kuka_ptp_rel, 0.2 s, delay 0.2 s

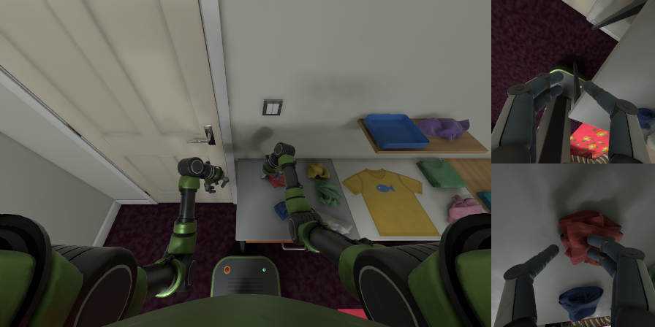R joints -4 20 76 30 -101 82, 582 -153 841, 5 -17 -98, 28 -94 18, 42, tips 0 -30 146, 12 29 146, -12 29 147. L joints -3 0 116 36 -95 125, 474 138 934, 1 0 -100, 38 -93 0, 30, tips 0 24 145, 12 -23 147, -12 -23 146. Torso joints 673. Base. Head 0 55. Camera 106 0 1668, 57 0 -82, 0 -100 0

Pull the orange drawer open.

R: PTP_REL {A1 1.37, A2 -0.46, A3 3.69, A4 3.04, A5 -2.09, A6 3.07}
R: GRIP(59.7)
